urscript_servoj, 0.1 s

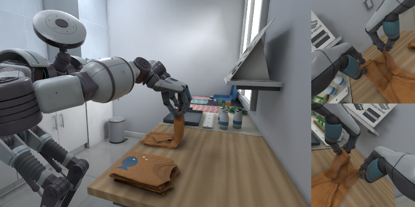R joints 116 50 -74 117 44 -71 58, 800 -120 171, 27 3 -96, 94 20 27, 0, tips 22 46 153, 31 65 156, 6 63 153. L joints 125 41 -85 111 50 -58 53, 814 6 171, 26 -10 -96, -86 44 -27, 0, tips 24 -50 151, 33 -70 155, 6 -68 154. Torso joints 286. Base. Camera 816 -886 358, -15 97 -19, 99 15 1
servoj([2.0302, 0.8721, -1.2963, 2.0497, 0.7699, -1.2322, 1.0100]) # right
rq_move(255) # right
set_thumb([0.022, 0.046, 0.153]) # right
set_index([0.031, 0.065, 0.156]) # right
set_middle([0.006, 0.063, 0.153]) # right
servoj([2.1849, 0.7166, -1.4868, 1.9340, 0.8773, -1.0174, 0.9216]) # left
rq_move(255) # left
set_thumb([0.024, -0.050, 0.151]) # left
set_index([0.033, -0.070, 0.155]) # left
set_middle([0.006, -0.068, 0.154]) # left
set_torso([0.286])
set_base([0.000, 0.000, 0.0000])

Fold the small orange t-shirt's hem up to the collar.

servoj([2.0150, 0.8832, -1.2971, 2.0824, 0.7277, -1.2316, 1.0340]) # right
set_thumb([0.026, 0.080, 0.138]) # right
set_index([0.028, 0.040, 0.143]) # right
set_middle([0.007, 0.053, 0.149]) # right
servoj([2.1743, 0.7273, -1.4857, 1.9626, 0.8460, -1.0225, 0.9422]) # left
set_thumb([0.025, -0.077, 0.139]) # left
set_index([0.029, -0.049, 0.145]) # left
set_middle([0.006, -0.060, 0.150]) # left
set_base([0.000, 0.000, -0.0001])
